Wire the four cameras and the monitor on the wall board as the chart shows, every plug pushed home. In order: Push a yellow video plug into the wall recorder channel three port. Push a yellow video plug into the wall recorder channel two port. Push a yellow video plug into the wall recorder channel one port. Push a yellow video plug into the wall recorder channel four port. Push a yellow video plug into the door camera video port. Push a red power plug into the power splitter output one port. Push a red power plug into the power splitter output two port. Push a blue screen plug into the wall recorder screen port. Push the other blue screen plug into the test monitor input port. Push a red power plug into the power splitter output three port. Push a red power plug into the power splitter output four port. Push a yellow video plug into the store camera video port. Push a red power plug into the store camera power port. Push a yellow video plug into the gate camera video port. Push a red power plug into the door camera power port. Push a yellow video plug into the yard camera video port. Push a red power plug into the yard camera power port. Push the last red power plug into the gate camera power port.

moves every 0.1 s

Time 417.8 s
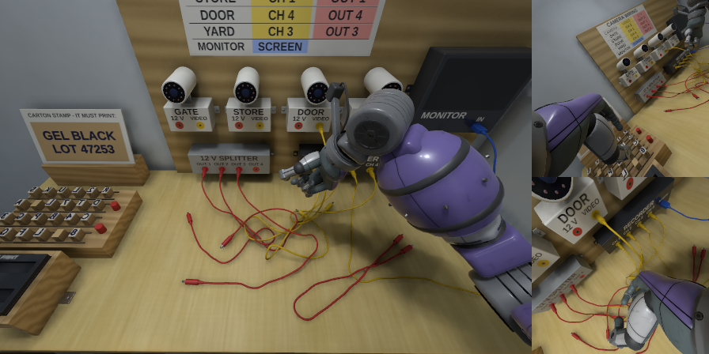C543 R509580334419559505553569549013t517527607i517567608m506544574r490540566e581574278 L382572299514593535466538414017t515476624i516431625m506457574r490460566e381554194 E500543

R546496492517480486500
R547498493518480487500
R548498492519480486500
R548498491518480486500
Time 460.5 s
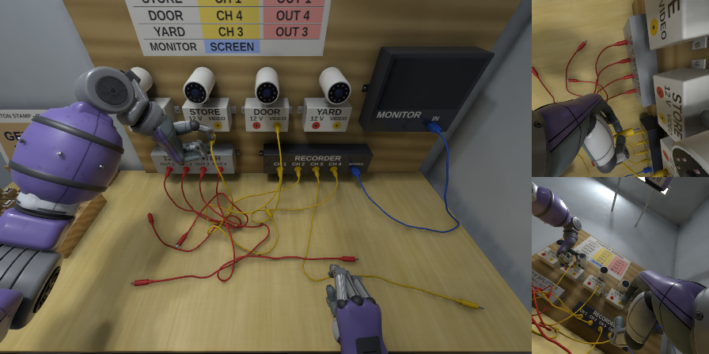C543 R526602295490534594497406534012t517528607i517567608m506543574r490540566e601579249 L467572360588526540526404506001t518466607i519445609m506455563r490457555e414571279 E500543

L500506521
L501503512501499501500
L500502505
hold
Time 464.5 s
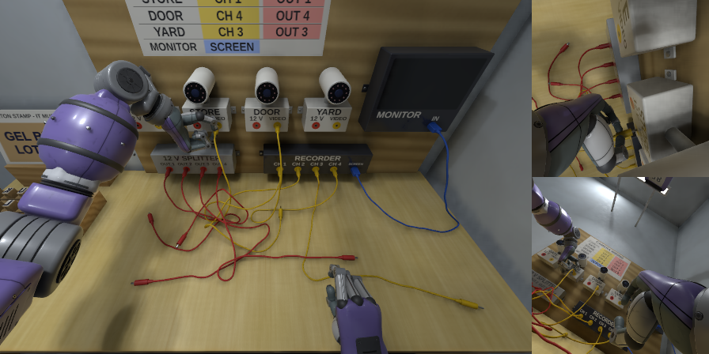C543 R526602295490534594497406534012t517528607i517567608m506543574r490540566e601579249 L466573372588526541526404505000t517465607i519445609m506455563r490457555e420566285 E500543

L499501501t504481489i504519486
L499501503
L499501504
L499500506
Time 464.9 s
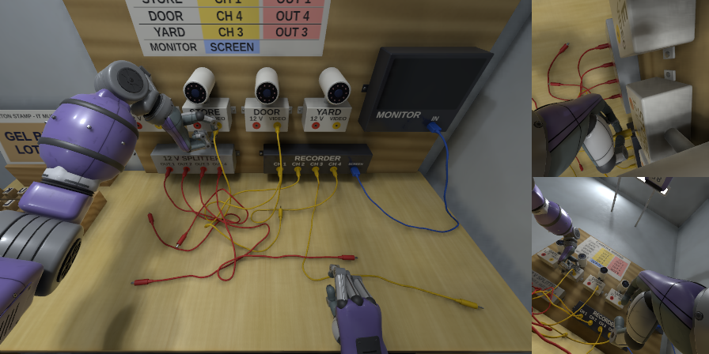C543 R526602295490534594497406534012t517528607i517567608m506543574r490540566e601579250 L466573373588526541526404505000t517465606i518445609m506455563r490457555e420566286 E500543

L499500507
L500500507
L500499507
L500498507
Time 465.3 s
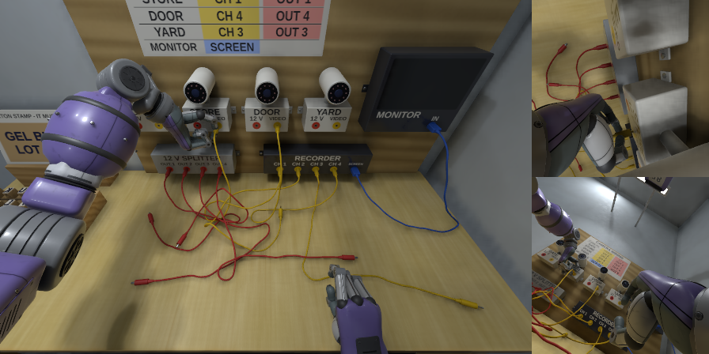C543 R526602295490534594497406534012t517528607i517567608m506543574r490540566e601579250 L466573374588526541526404505000t516465606i518445609m506455563r490457555e421564287 E500543

L499498508
L499499508
hold
hold
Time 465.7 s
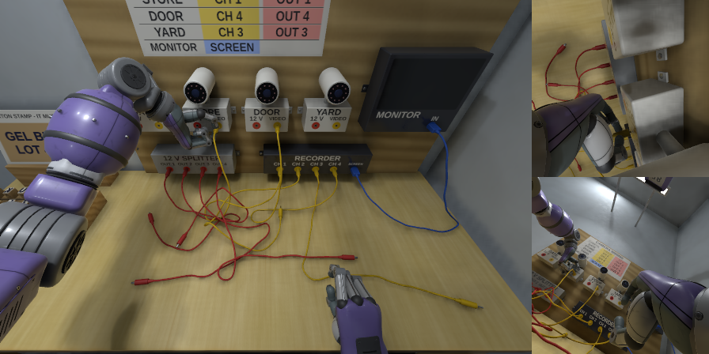C543 R526602295490534594497406534012t517528607i517567608m506543574r490540566e601579250 L466573375588526541526404506000t516465606i518445609m506455563r490457555e421563288 E500543

hold
L499498505
hold
L498499506
hold
L499499506
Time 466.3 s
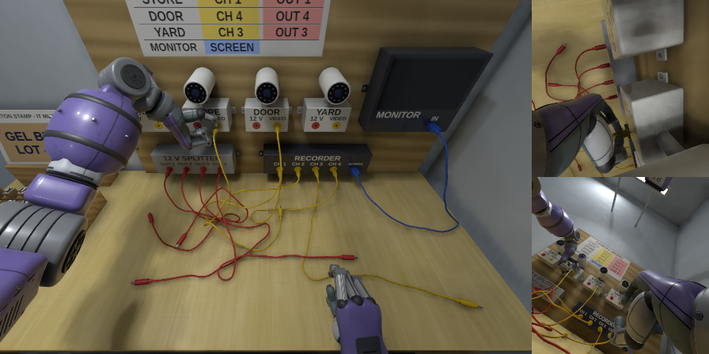C543 R526602295490534594497406534012t517528607i517567608m506543574r490540566e601579250 L466573376588526541526404506000t515465606i518444609m506455563r490457555e421563288 E500543

L501499506
L500499507
L499499507
L499498506
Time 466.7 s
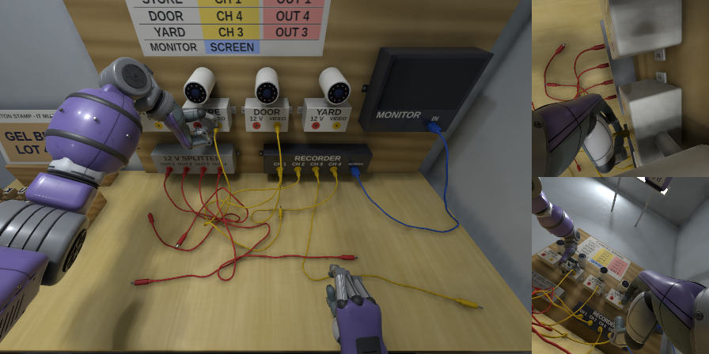C543 R526602295490534594497406534012t517528607i517567608m506543574r490540566e601579250 L466573376588526541526404506000t515465606i518445609m506455563r490457555e422563288 E500543

L499498506
hold
L499498506
hold
hold
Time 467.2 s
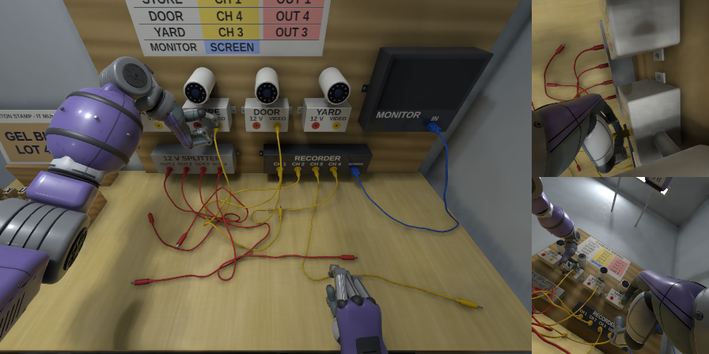C543 R526602295490534594497406534012t517528607i517567608m506543574r490540566e601579250 L466573376588526541526404506000t515464606i518444609m506455563r490457555e422563289 E500543

L500499503500500500500t502490495i502511494
L500500501t500501500i500501500
L501500500i500499500
L500499500t500502500i500498500
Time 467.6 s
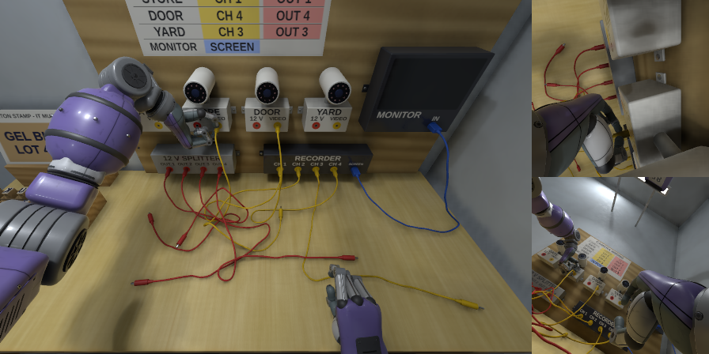C543 R526602295490534594497406534012t517528607i517567608m506543574r490540566e601579249 L466573376588526541526404506002t515466606i518443610m506455563r490457555e422563288 E500543

L494497496t500502500i500498500
L487495490t500503500i499498499
L483490481t501508500i499490498m500501504r500502504
L482485473t501506500m500502507r500503506
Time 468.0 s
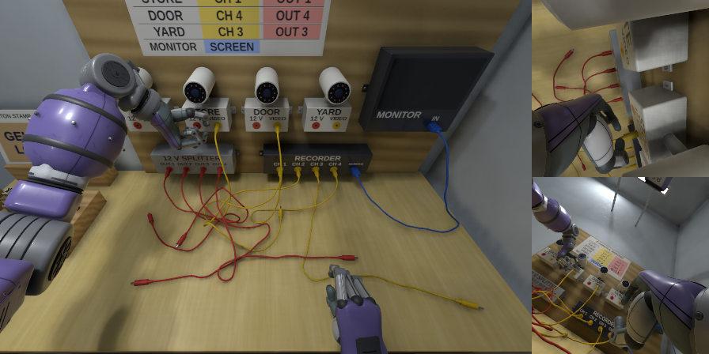C543 R526602295490534594497406534012t517528607i517567608m506543574r490540566e601579249 L461570370587526541526404506011t515472606i518437608m506456565r490458557e418564285 E500543

L481481466501502502500t502503500i499494499m500502507r501503507e473504482
L479481463504505505500i500499500m500500506r500501506e470502480
L475487466509511509500m500500505r500500505
L471494470513517514500
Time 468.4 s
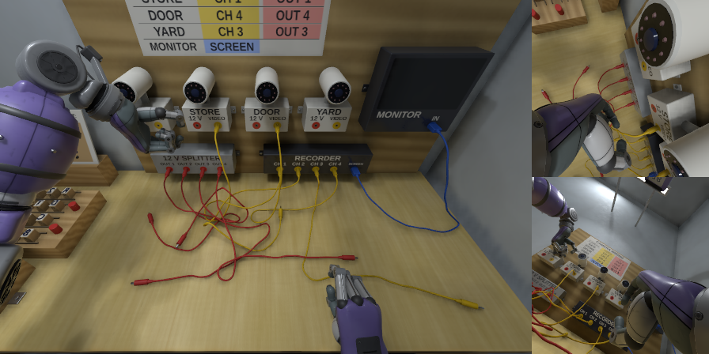C543 R526602295490534594497406534012t517528607i517567608m506543574r490540566e601579249 L451563355588532534536407493013t517473606i517433608m506457573r490460565e405566276 E500543

L470500475514519517500m500500502
L470502478515520517500
L470502478516520517500
L471502478515519516500
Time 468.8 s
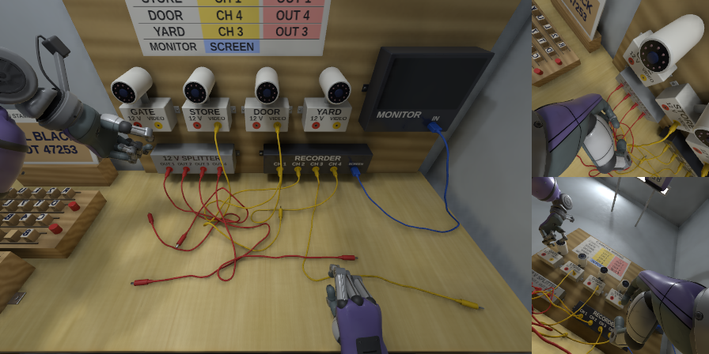C543 R526602295490534594497406534012t517528607i517567608m506543574r490540566e601579249 L439564345586547520551422464013t517473606i517433608m506457574r490460566e394564266 E500543

L472502478515518516500
L472502479516519517500
L472502478516519517500
L472502477515519517500
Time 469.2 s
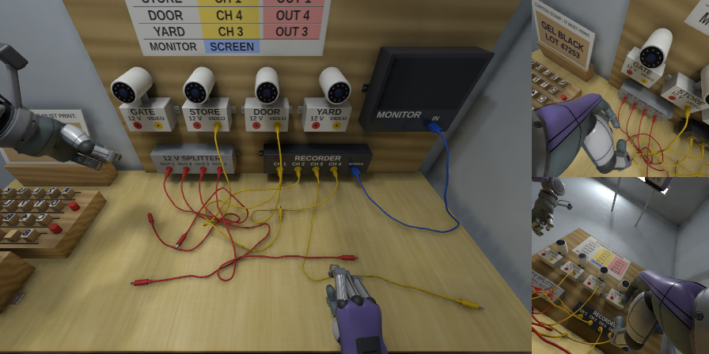C543 R526602295490534594497406534012t517528607i517567608m506543574r490540566e601579249 L426566335576565510553448433013t517473606i517433608m506457574r490460566e384561251 E500543

L472502477515518517500
L472502477515519517500
L472502477515519517500
L473502477515519516500e499511465
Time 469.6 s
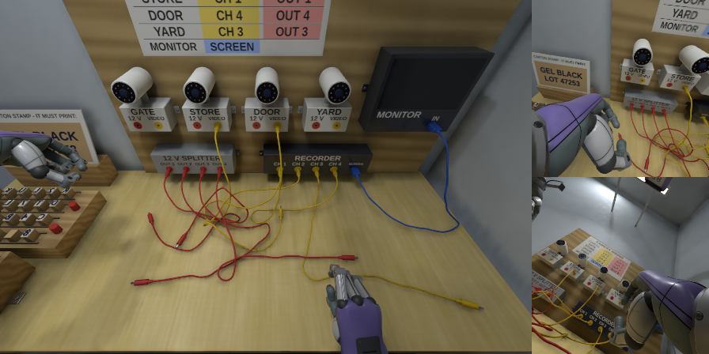C543 R526602295490534594497406534012t517528607i517567608m506543574r490540566e601579249 L412568323556582508538482409013t517473606i517433608m506457574r490460566e377557234 E500543

L473503477515519516500e507525470
L472504476515518517500
L472504475515519517500
L472503476515519517500
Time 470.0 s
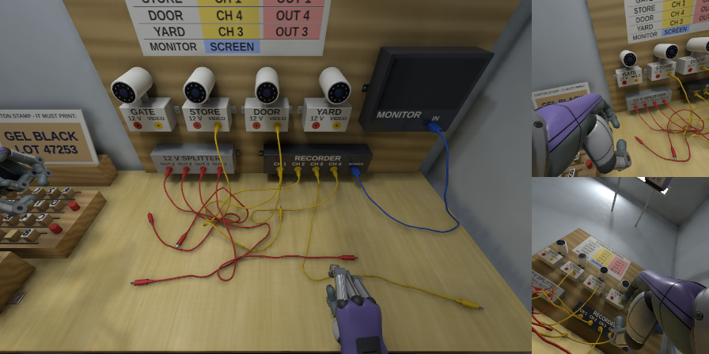C543 R526602295490534594497406534012t517528607i517567608m506543574r490540566e601579249 L399569313537591515512511401013t517473606i517433608m506457574r490460566e381568221 E500543

L472504476516519517500
L473504476515518517500
L474504477514518516500
L475504478513517516500
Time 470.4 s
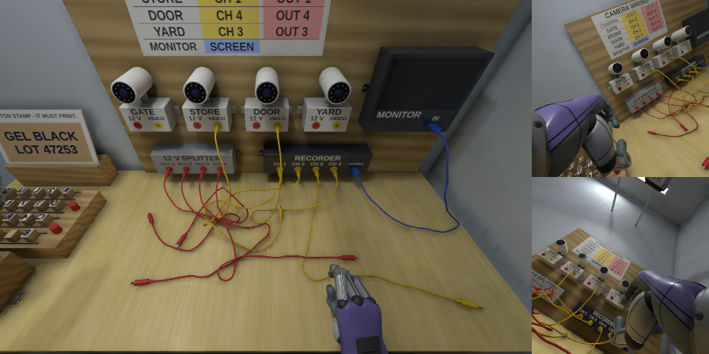C543 R526602295490534594497406534012t517528607i517567608m506543574r490540566e601579249 L387571303520594529480533408013t517473606i517433608m506457574r490460566e388577212 E500543

L481503483510513512500
L487502489507509508500
L493502495
L498501499
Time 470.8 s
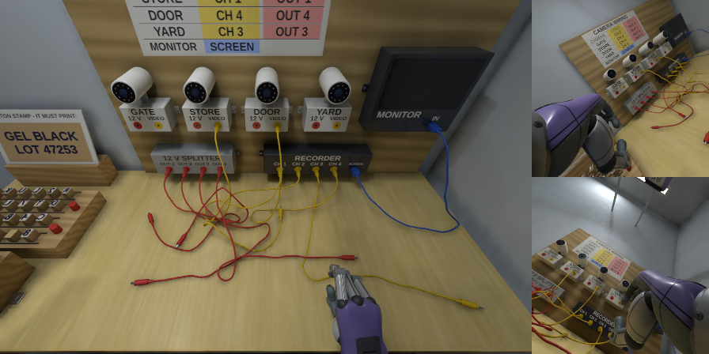C543 R526602295490534594497406534012t517528607i517567608m506543574r490540566e601579249 L382572299514592535467538414013t517473606i517433608m506457574r490460566e391580210 E500543

hold
hold
B500502500
B500505500
B500510500
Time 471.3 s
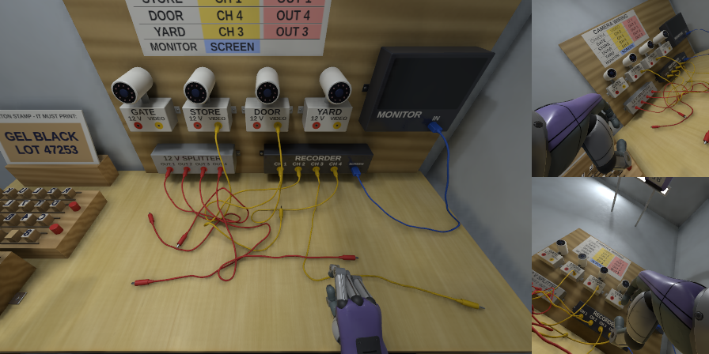C543 R526602295490534594497406534012t517528607i517567608m506543574r490540566e600579249 L382572299514593535467538413013t517473606i517433608m506457574r490460566e390580210 E500543

B500516500
B500522500
B500526500
B500529500
